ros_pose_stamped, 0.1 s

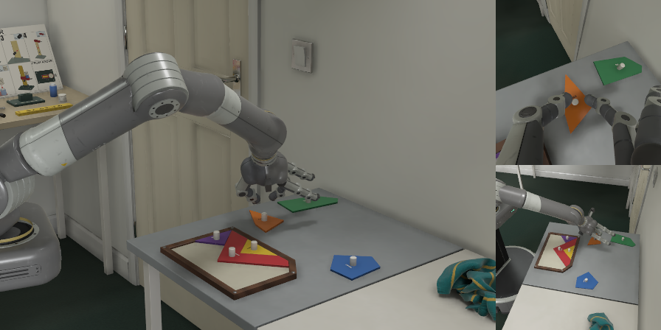R 715 183 74, 25 56 -79, 96 -27 11, 21, tips 0 -23 176, 30 123 159, 0 21 178, -30 123 159. Camera -61 -1603 812, 36 88 -32, 93 -38 0
pose: {position: {x: 0.7154, y: 0.1828, z: 0.0738}, orientation: {x: -0.745, y: -0.584, z: -0.286, w: 0.149}}
gripper: {position: 0.0211}
thumb: {thumb_x: 0.0000, thumb_y: -0.0232, thumb_z: 0.1758}
index: {index_x: 0.0303, index_y: 0.1226, index_z: 0.1590}
middle: {middle_x: 0.0000, middle_y: 0.0212, middle_z: 0.1779}
ring: {ring_x: -0.0303, ring_y: 0.1225, ring_z: 0.1590}

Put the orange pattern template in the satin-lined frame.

pose: {position: {x: 0.7149, y: 0.1820, z: 0.0667}, orientation: {x: -0.745, y: -0.584, z: -0.286, w: 0.149}}
gripper: {position: 0.0212}
thumb: {thumb_x: 0.0000, thumb_y: -0.0235, thumb_z: 0.1760}
index: {index_x: 0.0303, index_y: 0.1251, index_z: 0.1565}
middle: {middle_x: 0.0000, middle_y: 0.0215, middle_z: 0.1782}
ring: {ring_x: -0.0303, ring_y: 0.1251, ring_z: 0.1565}
